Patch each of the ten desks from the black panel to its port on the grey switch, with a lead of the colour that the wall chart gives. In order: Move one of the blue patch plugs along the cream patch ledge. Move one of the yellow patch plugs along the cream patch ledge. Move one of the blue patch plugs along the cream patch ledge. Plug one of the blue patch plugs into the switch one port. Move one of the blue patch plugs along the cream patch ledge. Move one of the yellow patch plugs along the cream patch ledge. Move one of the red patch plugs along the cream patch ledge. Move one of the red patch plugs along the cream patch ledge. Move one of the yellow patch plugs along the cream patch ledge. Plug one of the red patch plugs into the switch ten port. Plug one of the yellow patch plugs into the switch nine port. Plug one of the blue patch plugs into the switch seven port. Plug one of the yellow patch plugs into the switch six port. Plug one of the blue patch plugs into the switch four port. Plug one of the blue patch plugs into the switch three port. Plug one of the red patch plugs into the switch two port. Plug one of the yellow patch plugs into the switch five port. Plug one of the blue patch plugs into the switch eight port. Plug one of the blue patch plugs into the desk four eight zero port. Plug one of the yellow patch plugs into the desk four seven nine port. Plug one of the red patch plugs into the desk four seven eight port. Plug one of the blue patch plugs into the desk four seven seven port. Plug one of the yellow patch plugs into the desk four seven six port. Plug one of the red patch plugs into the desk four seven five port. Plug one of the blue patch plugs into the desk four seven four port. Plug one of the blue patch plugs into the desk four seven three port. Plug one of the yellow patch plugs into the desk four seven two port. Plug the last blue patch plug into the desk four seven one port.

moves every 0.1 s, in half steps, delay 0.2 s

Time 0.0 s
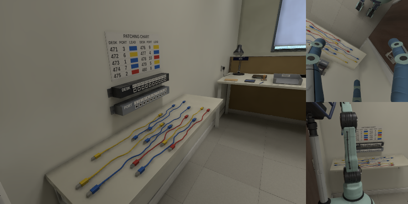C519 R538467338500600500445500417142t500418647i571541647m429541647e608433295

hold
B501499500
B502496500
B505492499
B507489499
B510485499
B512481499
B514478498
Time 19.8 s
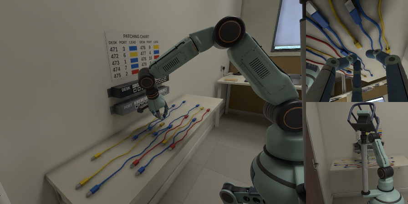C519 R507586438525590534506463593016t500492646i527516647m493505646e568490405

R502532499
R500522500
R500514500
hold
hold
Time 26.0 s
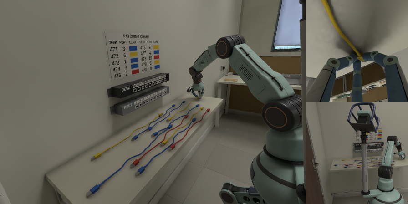C519 R588596548524591534506464593011t500492647i521513643m493504647e594502451

Rt500500501i502501503
Ri498498503
Ri498498503m500499500
hold
Rt500500499
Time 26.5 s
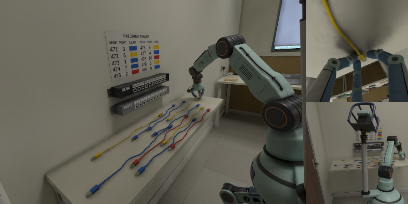C519 R588596548524591534506464593017t500492647i527517645m493505646e594502451

hold
hold
R500486500
R499470498
R497458493500496500500
R492456488499492498500
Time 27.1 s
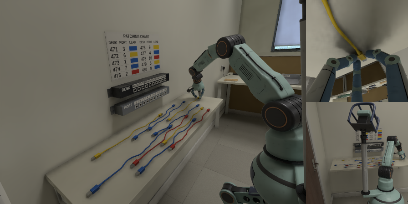C519 R588595548524591534506464593016t500491647i526515647m493504647e595502451

R482468475499482498500
R473484464500472500500
R470492459500466500500
R468496458499464498500
R464498455497462499500
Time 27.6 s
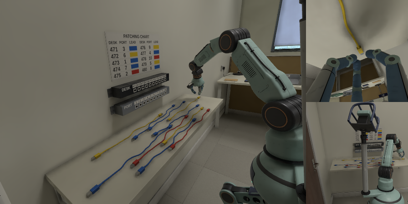C519 R584586543520591537493463593016t500491646i526515647m493504647e595494443

R467496456498464501500
R467496456500464500500
R465496457500464500500
R465498457497462499500
R467498456497464499500
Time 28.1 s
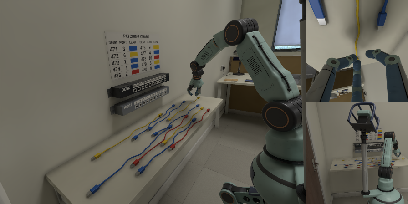C519 R574585531507591542461464585016t500491646i526515647m493504647e596487433

R465498457500464500500
R465496457500462500500
R465496457498462501500
R463498457498464501500
R463496457500464500500
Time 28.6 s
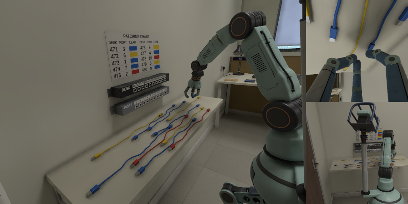C519 R564584519493591542434464566016t500491646i526515647m493504647e597481424

R465496457499464498500
R463496457500462500500
R463498457498462501500
R463498457498464501500
R461498458500464500500
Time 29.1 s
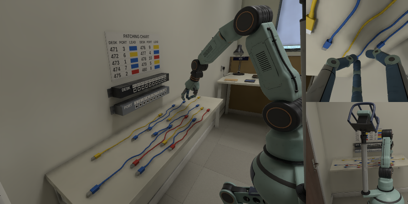C519 R554583506479591537415465539016t500491646i526515647m493504647e598478418

R460496456500462500500
R463496457500462500500
R462496456500462500500
R461498458500464500500
R460498456498464501500
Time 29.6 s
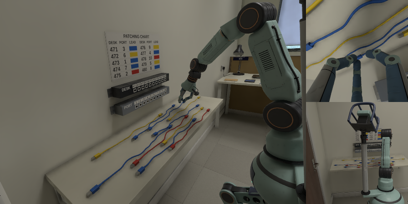C519 R542582493467591527406465503016t500491646i526515647m493504647e599477413

R460496456498462501500
R460496456500462500500
R460496456500464500500
R460496456500464500500
R460498456500462500500
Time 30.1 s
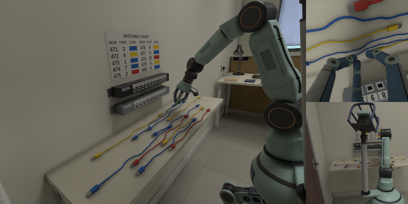C519 R531581480461591514411466471016t500491646i526515647m493504647e598477412

R460498456500464500500
R460498455498464501500
R458496455498462501500
R460496456500462500500
R460496456501464502500
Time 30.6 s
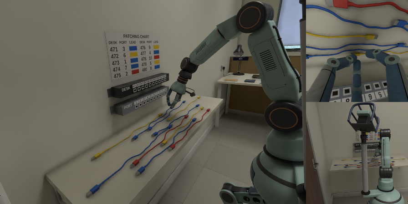C519 R521581469458591501424466445016t500491646i526515647m493504647e596477412

R460498455499464503500
R457498454498464501500
R460498455500464500500
R459496453500462500500
R459496453500462500500
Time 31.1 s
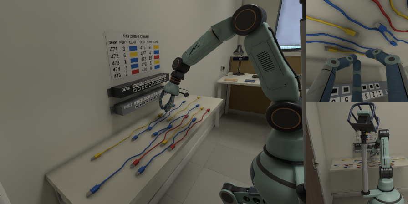C519 R510580456460591487448466422016t500491646i526515647m493504647e591479413

R459498453499464503500
R459498453499464503500
R459496453500462500500
R460500455500464500500
R461510467498472501500
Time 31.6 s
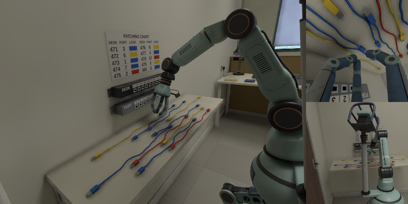C519 R499579442467591474478466408016t500491646i526515647m493504647e584483414

R464522483498480501500
R473528499
R484526507501498502500
R493514508501500502500
hold
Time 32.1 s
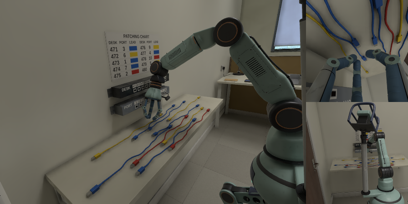C519 R490583435474591467500466406016t500491646i526515647m493504647e575489417

hold
hold
R499512498
R501526497
R502538499500498500500
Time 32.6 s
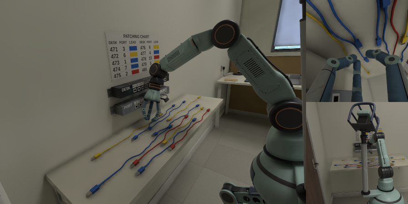C519 R489585436473591467500466406016t500491646i526515647m493504647e574490418

R504544498
R505536496
R508524494
R508516494503500501500
R507512497
